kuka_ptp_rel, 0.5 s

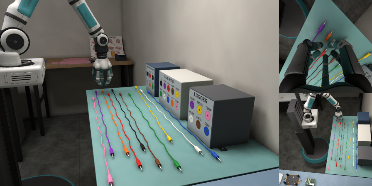R joints -15 23 124 11 31 29, 474 141 72, 1 10 -99, 92 -39 -3, 31, tips 0 -24 147, 22 -8 146, 14 19 146, -14 19 146, -22 -8 146. Torso joints 666. Base. Camera 235 -1131 393, 33 90 -29, 94 -35 -1

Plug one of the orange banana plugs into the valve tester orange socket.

PTP_REL {A1 -3.87, A2 6.88, A3 -2.27, A4 1.43, A5 -4.81, A6 1.67}
GRIP(31.8)
